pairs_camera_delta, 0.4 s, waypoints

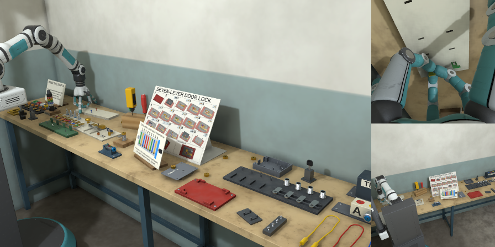R -663 -102 2464, 4 94 35, -97 -5 25, 0, tips 0 -7 132, 106 -35 135, 5 6 133, -6 7 133, -106 -35 135. Base. Camera 750, -5 -94 -35

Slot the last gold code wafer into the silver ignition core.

position x=+1 y=+1 z=+1 rotation rx=+0.4 ry=+1.3 rz=+0.1 thumb thumb_x=+0 thumb_y=+1 thumb_z=+0 index index_x=+0 index_y=+0 index_z=+0 middle middle_x=+1 middle_y=+0 middle_z=+0 ring ring_x=+0 ring_y=+0 ring_z=-1 little little_x=+0 little_y=+0 little_z=+0
